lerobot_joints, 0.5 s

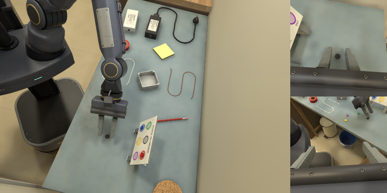R joints -6 8 1 112 35 61 80, 377 -58 202, 0 77 -64, 100 -1 -1, 110. L joints 24 31 15 105 29 16 97, 564 210 41, 54 -42 -73, -61 -79 0, 30. Torso joints 476. Camera 769 166 656, -38 33 -86, 50 86 11
{"right_j1.pos": -5.8, "right_j2.pos": 7.9, "right_j3.pos": 0.5, "right_j4.pos": 112.3, "right_j5.pos": 34.7, "right_j6.pos": 61.0, "right_j7.pos": 79.7, "right_grip.pos": 100, "left_j1.pos": 23.6, "left_j2.pos": 31.1, "left_j3.pos": 14.6, "left_j4.pos": 104.8, "left_j5.pos": 29.2, "left_j6.pos": 16.3, "left_j7.pos": 96.8, "left_grip.pos": 27, "t1.pos": 475.8}

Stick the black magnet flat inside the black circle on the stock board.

{"right_j1.pos": -5.8, "right_j2.pos": 7.9, "right_j3.pos": 0.5, "right_j4.pos": 112.3, "right_j5.pos": 34.7, "right_j6.pos": 61.0, "right_j7.pos": 79.7, "right_grip.pos": 100, "left_j1.pos": 26.8, "left_j2.pos": 34.6, "left_j3.pos": 17.4, "left_j4.pos": 105.1, "left_j5.pos": 30.2, "left_j6.pos": 13.2, "left_j7.pos": 93.2, "left_grip.pos": 27, "t1.pos": 475.9}
